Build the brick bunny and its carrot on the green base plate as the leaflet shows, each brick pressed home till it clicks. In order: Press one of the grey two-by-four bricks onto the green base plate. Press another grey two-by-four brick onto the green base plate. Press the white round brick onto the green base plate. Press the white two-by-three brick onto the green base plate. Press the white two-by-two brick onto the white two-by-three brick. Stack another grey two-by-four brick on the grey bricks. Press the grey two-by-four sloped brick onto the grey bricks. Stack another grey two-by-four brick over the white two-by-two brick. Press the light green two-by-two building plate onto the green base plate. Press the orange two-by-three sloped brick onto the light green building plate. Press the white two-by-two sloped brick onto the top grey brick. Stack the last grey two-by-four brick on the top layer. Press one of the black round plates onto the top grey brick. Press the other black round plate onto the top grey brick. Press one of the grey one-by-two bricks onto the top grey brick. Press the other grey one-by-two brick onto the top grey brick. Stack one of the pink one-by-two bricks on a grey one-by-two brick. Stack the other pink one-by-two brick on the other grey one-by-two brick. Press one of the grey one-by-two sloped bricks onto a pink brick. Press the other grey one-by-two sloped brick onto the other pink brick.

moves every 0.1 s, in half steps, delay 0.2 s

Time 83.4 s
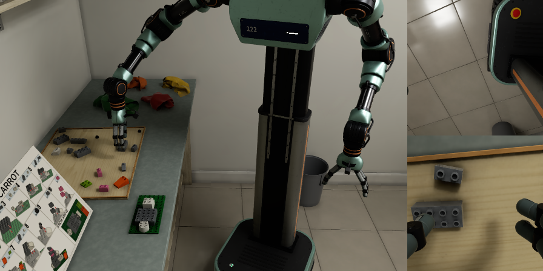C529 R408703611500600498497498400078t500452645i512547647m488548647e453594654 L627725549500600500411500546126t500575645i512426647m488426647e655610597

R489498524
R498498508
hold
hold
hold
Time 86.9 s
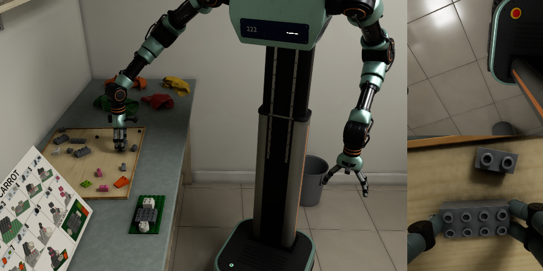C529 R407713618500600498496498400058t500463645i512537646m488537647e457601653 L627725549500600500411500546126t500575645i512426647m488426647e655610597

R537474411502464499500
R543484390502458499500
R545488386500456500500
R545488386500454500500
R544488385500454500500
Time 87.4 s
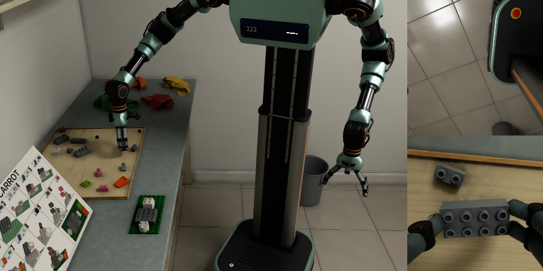C529 R414705599500600499523499403058t500463645i512537646m488537647e458605649 L627725549500600500411500546126t500575645i512426647m488426647e655610597

R543490390500456500500
R545490386500454500500
R543488388500454500500
R543488388500456500500
R544490389500456500500
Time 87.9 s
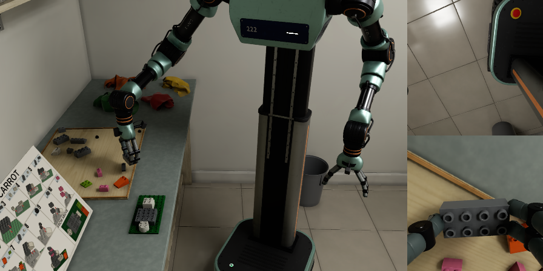C529 R425702567501600499562499422058t500463645i512537646m488537647e468623629 L627725549500600500411500546126t500575645i512426647m488426647e654610597

R544490392500456500500
R544488389500454500500
R544490392500456500500
R544490389500456500500
R543490390500456500500
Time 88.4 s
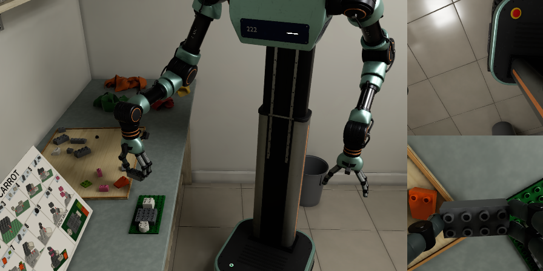C529 R435700540501600500587499451058t500463645i512537646m488537647e477630606 L627725549500600500411500546126t500575645i512426647m488426647e654610597

R541490391500456500500
R537494404498460501500
R526510437498474501500
R513526472500488500500
R506520494499496498500
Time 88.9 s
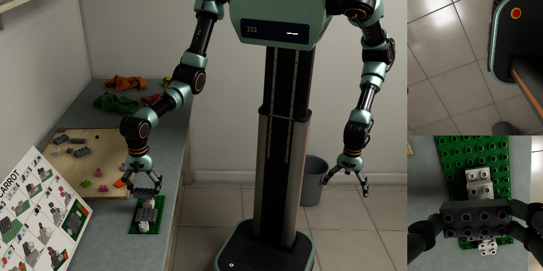C529 R446698507501600500600499493058t500463645i512537646m488537647e484625574 L627725548500600500411500546126t500575645i512426647m488426647e654610597

hold
R499500506
hold
hold
hold
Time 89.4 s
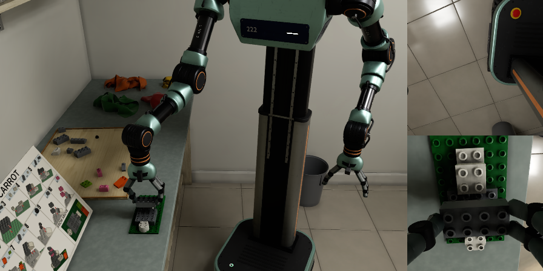C529 R447702506502600500600498496058t500463645i512537646m488537647e484623573 L627725549500600500411500546126t500575645i512426647m488426647e655610597

R499498503
R498498504
hold
hold
hold
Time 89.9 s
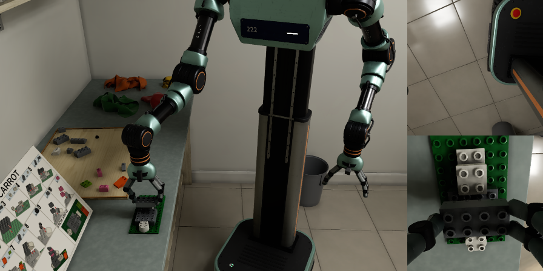C529 R447702506502600500600498496058t500463645i512537646m488537647e484624573 L627725549500600500411500546126t500575645i512426647m488426647e655610597

R501516502
R499532503
R499532503
R498522501
R501510502
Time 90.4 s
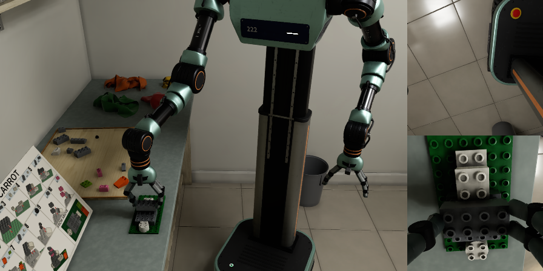C529 R447707506502600500600498496057t500463645i512537646m488537647e483623572 L627725548500600500411500546126t500575645i512426647m488426647e655610597

hold
hold
hold
R501512504
R501522504
R502530506500498500500
